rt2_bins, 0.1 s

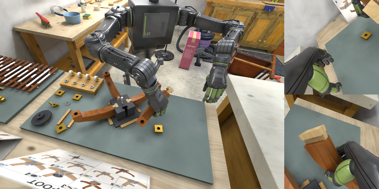R 573 -153 913, -36 -7 -93, 66 68 -31, 28, tips 13 25 124, 19 68 125, 4 67 125, -12 66 122, -28 66 109. L 585 105 943, 1 1 -100, -86 51 0, 59, tips 15 -10 124, 21 -83 125, 4 -84 125, -12 -84 122, -27 -83 111. Base. Camera 922 -345 1385, -65 24 -72, 28 96 7

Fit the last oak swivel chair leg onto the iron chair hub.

0 129 123 127 131 121 141 222 128 128 128 128 128 128 128 128 128 128 128 128 128 128 128 128 128 128 128 128 128 99 128 128 128 128 128 128 128 128 128 128 128 128 128 128 128 128 128 128
